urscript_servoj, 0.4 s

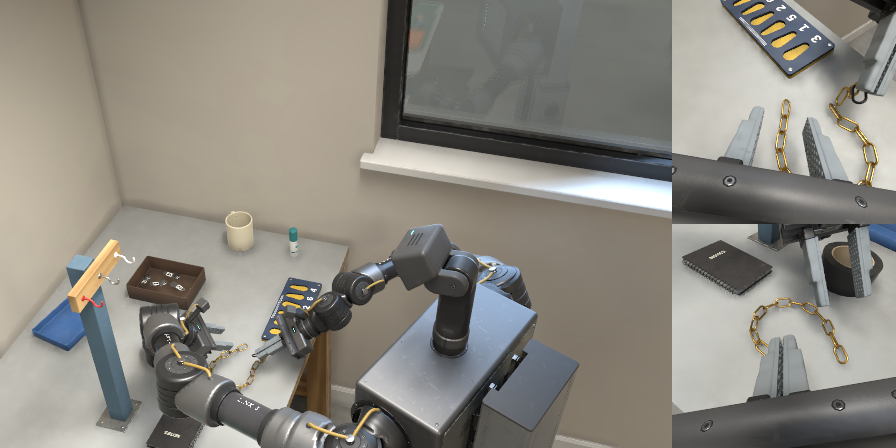R joints 60 33 -84 114 -20 -35 -123, 545 -4 870, 52 69 -50, 85 -43 29, 2. L joints 85 12 -102 48 -47 47 -155, 649 25 876, -15 -74 -65, -91 36 -20, 40. Torso joints 687. Camera -351 850 2284, 48 -61 -63, -78 -62 1
servoj([1.0533, 0.5841, -1.4614, 1.9838, -0.3457, -0.6022, -2.1521]) # right
rq_move(250) # right
servoj([1.4779, 0.2047, -1.7817, 0.8394, -0.8244, 0.8183, -2.7111]) # left
rq_move(161) # left
set_torso([0.687])

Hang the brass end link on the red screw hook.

servoj([1.0538, 0.5841, -1.4612, 1.9830, -0.3461, -0.6007, -2.1515]) # right
rq_move(255) # right
servoj([1.4649, 0.1956, -1.7761, 0.8423, -0.8133, 0.7947, -2.7086]) # left
rq_move(214) # left
